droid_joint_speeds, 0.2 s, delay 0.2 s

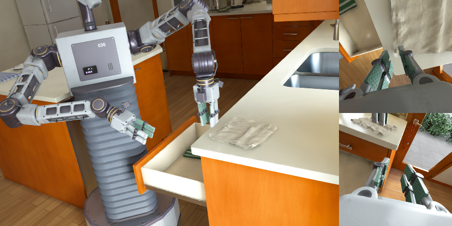R joints 61 28 -84 107 -159 37 50, 582 149 948, 58 69 -44, 77 -64 0, 41. L joints -53 140 30 79 126 -66 151, 650 396 984, 0 0 -100, 71 71 0, 26. Torso joints 346. Camera 1808 94 1546, -91 12 -39, 19 97 -14

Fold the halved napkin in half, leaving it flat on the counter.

[0.00, 0.00, 0.00, 0.00, 0.00, 0.00, 0.00, 0.63, -0.04, -0.01, -0.01, 0.00, -0.01, 0.04, -0.01, 0.76, 0.000]
